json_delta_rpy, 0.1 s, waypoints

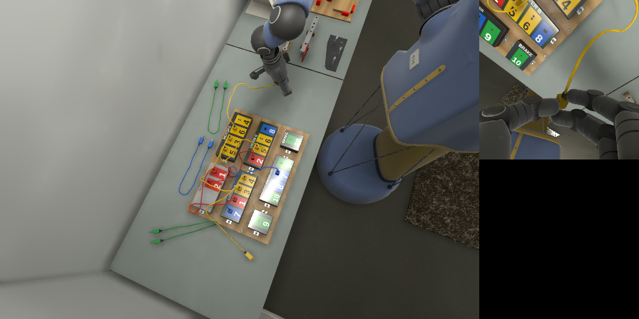R 621 23 1107, -28 -9 -96, 35 -94 -2, 0, tips 0 -11 158, 15 20 163, -15 1 157. Base. Camera 724 614 2005, 5 -32 -95, -100 -1 -5

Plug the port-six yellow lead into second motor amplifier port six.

{"arm": {"position": {"x": 59.9, "y": 36.4, "z": 73.1}, "rotation": {"roll": 9.6, "pitch": -11.4, "yaw": 5.0}, "thumb": {"thumb_x": 0.0, "thumb_y": 12.0, "thumb_z": -7.8}, "index": {"index_x": 0.0, "index_y": -17.0, "index_z": -9.0}, "middle": {"middle_x": 0.0, "middle_y": -5.0, "middle_z": -2.8}}, "base": {"forward": 0.0, "left": -0.1, "turn_left": 0.0}}
